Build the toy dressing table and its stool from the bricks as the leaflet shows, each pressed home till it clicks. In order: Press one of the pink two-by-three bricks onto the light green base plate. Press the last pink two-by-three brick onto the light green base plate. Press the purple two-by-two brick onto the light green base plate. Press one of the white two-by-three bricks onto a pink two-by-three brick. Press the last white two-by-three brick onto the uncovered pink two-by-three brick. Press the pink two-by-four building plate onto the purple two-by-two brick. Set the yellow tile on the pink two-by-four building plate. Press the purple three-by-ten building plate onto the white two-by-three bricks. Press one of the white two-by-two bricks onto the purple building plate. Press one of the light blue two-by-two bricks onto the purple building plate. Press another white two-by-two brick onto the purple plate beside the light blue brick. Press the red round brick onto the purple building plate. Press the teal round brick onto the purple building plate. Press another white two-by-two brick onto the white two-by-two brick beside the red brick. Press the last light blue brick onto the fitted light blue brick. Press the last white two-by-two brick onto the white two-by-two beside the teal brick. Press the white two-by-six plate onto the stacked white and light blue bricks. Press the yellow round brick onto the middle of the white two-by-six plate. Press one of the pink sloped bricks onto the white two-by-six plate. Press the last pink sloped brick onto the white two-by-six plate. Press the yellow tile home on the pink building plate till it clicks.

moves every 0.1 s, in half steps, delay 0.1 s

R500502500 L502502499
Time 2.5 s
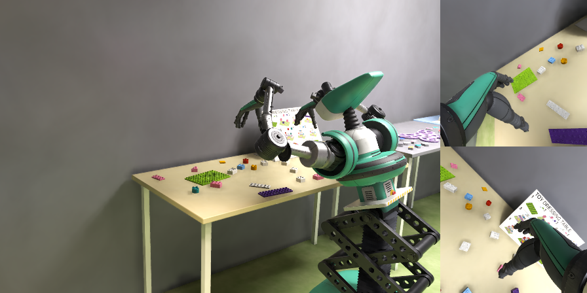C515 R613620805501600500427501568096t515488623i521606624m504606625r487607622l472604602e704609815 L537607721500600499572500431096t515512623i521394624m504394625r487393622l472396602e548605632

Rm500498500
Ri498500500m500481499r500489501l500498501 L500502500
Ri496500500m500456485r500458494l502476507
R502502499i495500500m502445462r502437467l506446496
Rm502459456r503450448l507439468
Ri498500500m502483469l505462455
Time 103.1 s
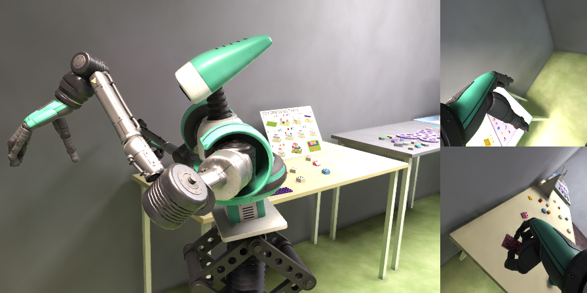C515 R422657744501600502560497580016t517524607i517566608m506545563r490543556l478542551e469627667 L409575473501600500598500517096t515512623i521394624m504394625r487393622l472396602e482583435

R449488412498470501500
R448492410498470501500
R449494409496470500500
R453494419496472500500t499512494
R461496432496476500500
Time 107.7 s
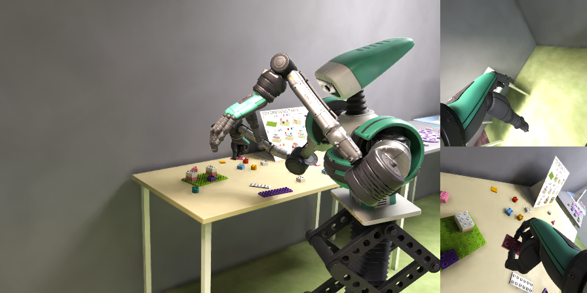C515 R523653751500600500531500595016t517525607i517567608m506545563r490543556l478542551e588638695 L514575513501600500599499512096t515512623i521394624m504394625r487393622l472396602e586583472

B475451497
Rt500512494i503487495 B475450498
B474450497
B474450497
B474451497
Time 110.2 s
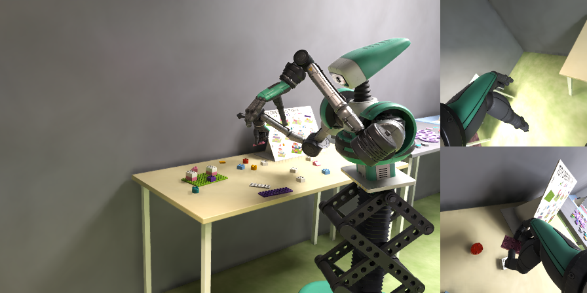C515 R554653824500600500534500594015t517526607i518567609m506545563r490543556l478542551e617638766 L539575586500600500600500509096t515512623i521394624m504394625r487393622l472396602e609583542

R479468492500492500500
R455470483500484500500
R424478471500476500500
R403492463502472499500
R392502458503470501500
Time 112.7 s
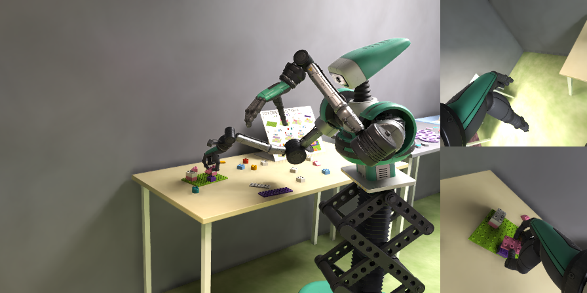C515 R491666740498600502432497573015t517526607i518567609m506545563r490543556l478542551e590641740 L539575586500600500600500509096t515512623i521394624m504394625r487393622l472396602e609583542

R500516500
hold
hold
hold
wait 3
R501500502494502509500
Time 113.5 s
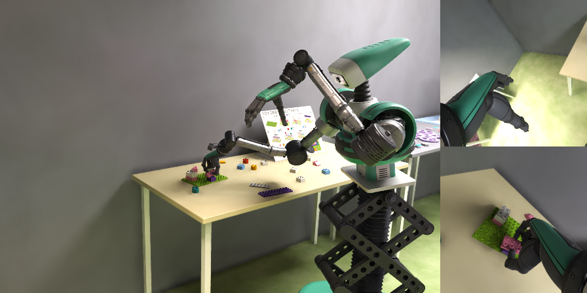C515 R491669740497600501431497573015t517526607i518567609m506545563r490543556l478542551e591642740 L539575586500600500600500509096t515512623i521394624m504394625r487393622l472396602e609583542

R502500503488502519500t500511496i502485492e525510518
R505502504484502524500
R504502502481502523500
R502502503481502523500
R501504502483502522500
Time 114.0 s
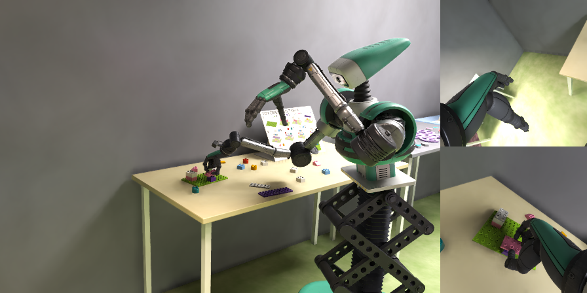C515 R491669740484598491433495574016t517525607i518567609m506545563r490543556l478542551e598645743 L539575586500600500600500509096t515512623i521394624m504394625r487393622l472396602e609583542

R502508499488502515500
R501512497
R499512498
R499514498
R500512500
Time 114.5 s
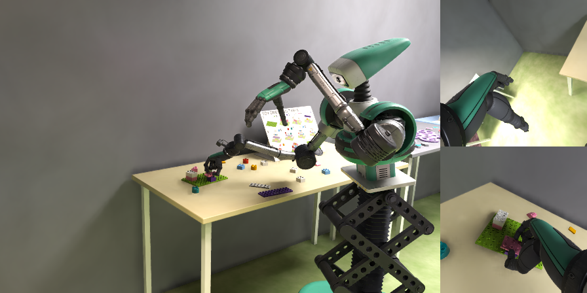C515 R491671739473595483434495575016t517525607i518567609m506545563r490543556l478542551e603648743 L539575586500600500600500509096t515512623i521394624m504394625r487393622l472396602e609583542

R501512502
R501510502
R501508502
hold
R498506501
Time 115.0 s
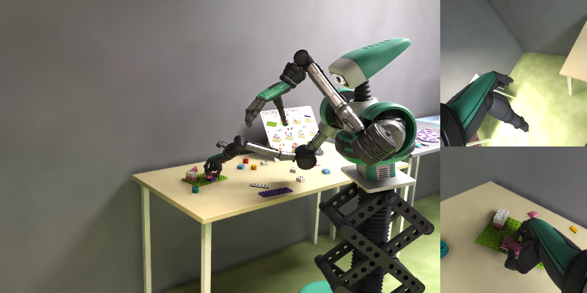C515 R491672739473595483434495575016t517525607i518567609m506545563r490543556l478542551e603648743 L539575586500600500600500509096t515512623i521394624m504394625r487393622l472396602e609583542

R497506499
R499508498
R501508497
R503508498
R502508499500500500500
R500510500
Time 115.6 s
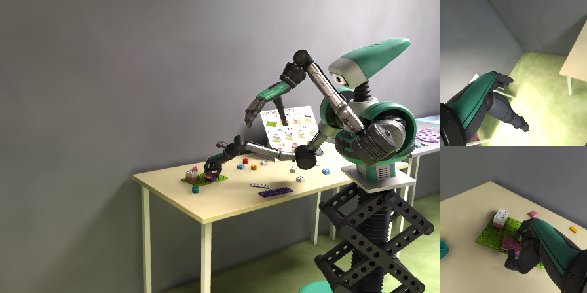C515 R491672739473595483434495575016t517525607i518567609m506545563r490543556l478542551e603648743 L539575586500600500600500509096t515512623i521394624m504394625r487393622l472396602e609583542

R500516500
R500524500
R500528500
R501532502
R501532502
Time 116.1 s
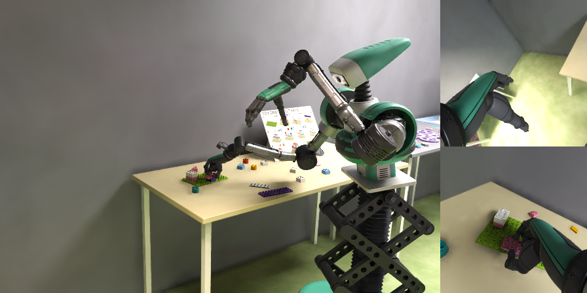C515 R491673739472595483434494575016t517525607i518567608m506545563r490543556l478542551e604648743 L540575586500600500600500509096t515512623i521394624m504394625r487393622l472396602e609583542

hold
R500518500
R500510500
R500508500
hold
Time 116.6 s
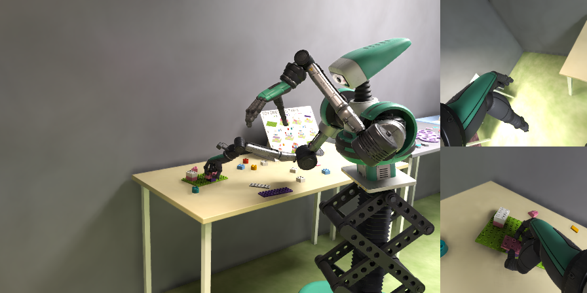C515 R491673739473595483434494575016t517525607i518567608m506545563r490543556l478542551e604648743 L539575586500600500600500509096t515512623i521394624m504394625r487393622l472396602e609583542

hold
R500508500t500509497i501490496
R500506500t500503499i500496499
R500504500t500499500i500501500
R500502500t500498500
R500500500t500497500i500502500
R500494500t500497500i500503500
R500478500t499495500i499507500m500499503r500499502l500499501
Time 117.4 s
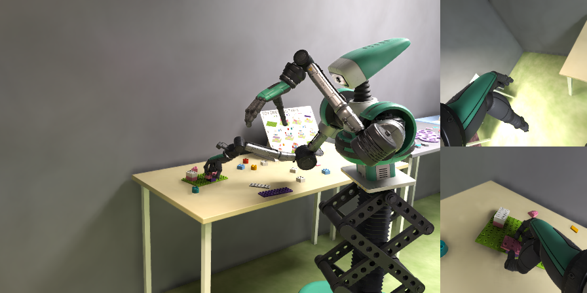C515 R491673739473595483434495575018t517523607i517568608m506545563r490543556l478542551e603648743 L539575586500600500600500509096t515512623i521394624m504394625r487393622l472396602e609583542

R502460503m500500506r500496503l501498505
R503444520503506498500t499498500m500499507r500498506l500499504
R507440542506512494500m500500506r500499504l501498504
R511454575506518491500m500500505r500500503l501499504e481474530
R517478600505520490500r500500502l501499504
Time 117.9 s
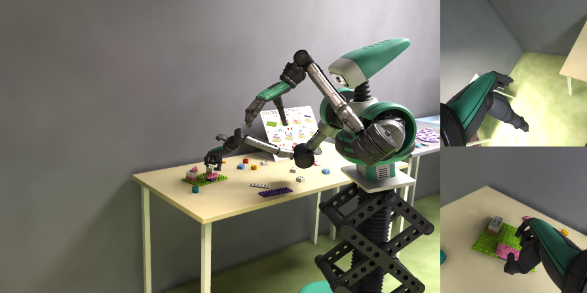C515 R492662743474596486437494578026t516518607i517575608m506543571r490540561l478540555e601646744 L539575586500600500600500509096t515512623i521394624m504394625r487393622l472396602e609583542

R519498615505520490500r500500502
R520508617505520490500m500500501r500500502
R519512615505520490500r500500502l500500501
R519514615504522488500r500500502
R517514616504522488500r500500502
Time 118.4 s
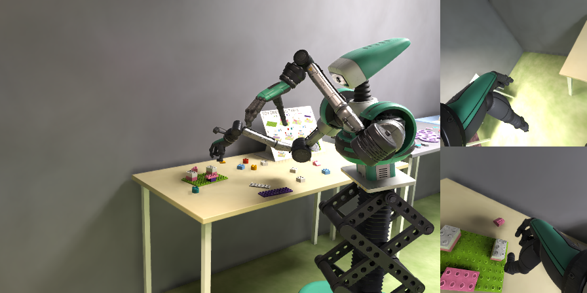C515 R496661771481598494451495587026t516519607i517575608m506544574r490540564l479539559e600641752 L539575586500600500600500509096t515512623i521394624m504394625r487393622l472396602e609583542

R517514616504520488500
R517514616505520490500
R520516617505520490500
R519516615504522488500
R518518613504520488500
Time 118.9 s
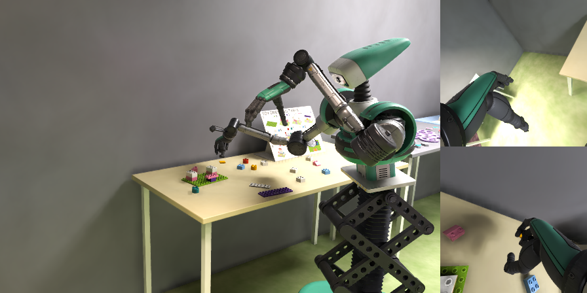C515 R501664801490600500467497594026t516519607i517575608m506544574r490540566l479539559e596634758 L539575586500600500600500509096t515512623i521394624m504394625r487393622l472396602e609583542

R514522599504518491500
R512528582502516492500
R507532550501510495500
R502532522
R500526504503502501500
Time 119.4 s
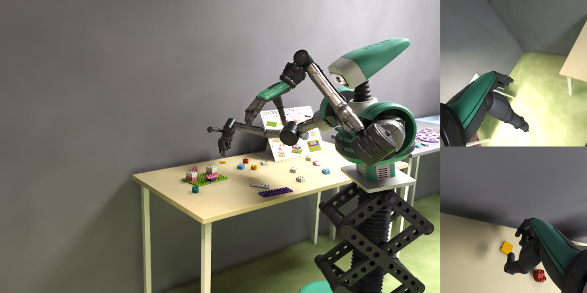C515 R504669824499600502481498598026t516519607i517575608m506544574r490540566l479539559e587623761 L539575586500600500600500509096t515512623i521394624m504394625r487393622l472396602e609583542

R498514501
hold
hold
R500504500
hold
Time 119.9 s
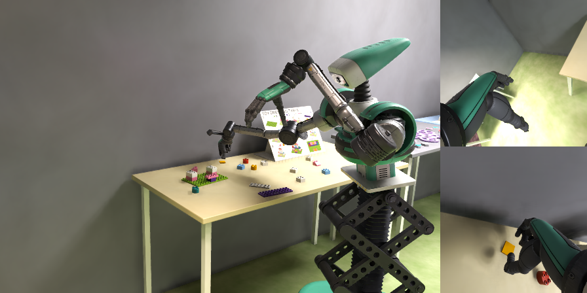C515 R504673824499600503482497598026t516519607i517575608m506544574r490540566l479539559e586623760 L539575586500600500600500509096t515512623i521394624m504394625r487393622l472396602e609583542

hold
R499514498499500498500
R500528496
R500536496499498498500
R501532497
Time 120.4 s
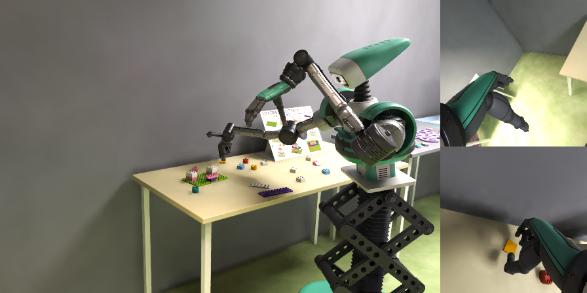C515 R505676824500600503482497598026t516519607i517575608m506544574r490540566l479539559e586622759 L539575586500600500600500509096t515512623i521394624m504394625r487393622l472396602e609583542

R499524498
R498518501
R498510501
hold
hold
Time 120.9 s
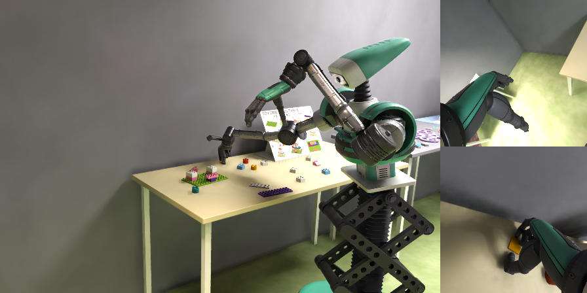C515 R505680823500600503481497598026t516519607i517575608m506544574r490540566l479539559e585622758 L539575586500600500600500509096t515512623i521394624m504394625r487393622l472396602e609583542

R498506501t501502500i500497500
R498508501t501505500i500495500
Ri501495500
Ri501495500
Ri501495500
Ri500495500
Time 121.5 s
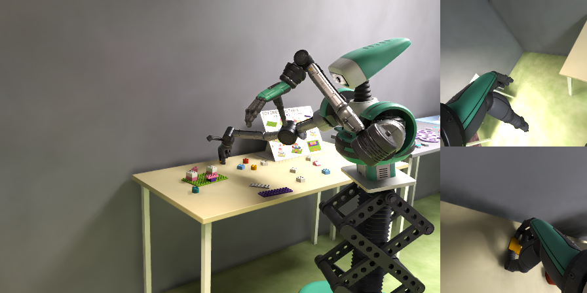C515 R504680823500600503481497598018t516523606i517569608m506544574r490540566l479539559e585622758 L539575586500600500600500509096t515512623i521394624m504394625r487393622l472396602e609583542

Rt501501500i499500500
Rt500503499i500496498m500500499r500500499l500501499
Rt501508498i502492497m500500497r500500497l501500498
Rt501511497i502488495l501500497
Rm500500497r500500497l501500497
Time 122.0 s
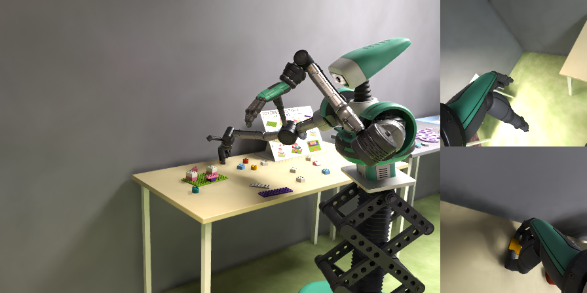C515 R504680823500600503481497598016t517525606i518567608m506544572r490540564l479539558e585622758 L539575586500600500600500509096t515512623i521394624m504394625r487393622l472396602e609583542

R499506503t501512496i502486494m500500497r500500497
R501500502m500500497r500500497l500500498
R501492502m500500497r500500497l500500498
R500478496500498500500
R502468487500496500500m500500497r500501497l500501498
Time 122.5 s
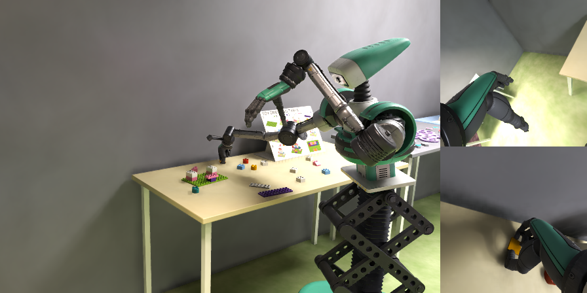C515 R505679823500600503481497598016t517525607i517566608m506544568r491540560l479539554e585623759 L539575586501600500600500509096t515512623i521394624m504394625r487393622l472396602e609583542

R507464465500492500500e540530515
R513464441500488500500m500500497l500501498e553540514
R518468414500482500500t500513494r499501499
R521470396499480498500
R522476386499478498500m500501499r499501499l500501499
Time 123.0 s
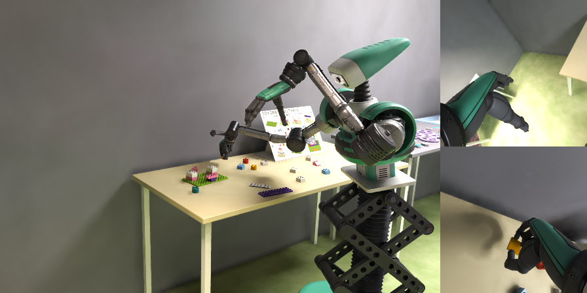C515 R507670809499600503471497596016t517525607i517566608m506544564r490541557l479540552e596631761 L539575586500600500600500509096t515512623i521394624m504394625r487393622l472396602e609583542

R518478384499480498500
R510484382499480498500
R497486380499480498500r500502499
R484488381499478498500e490510480
R471490384499478498500e475502478
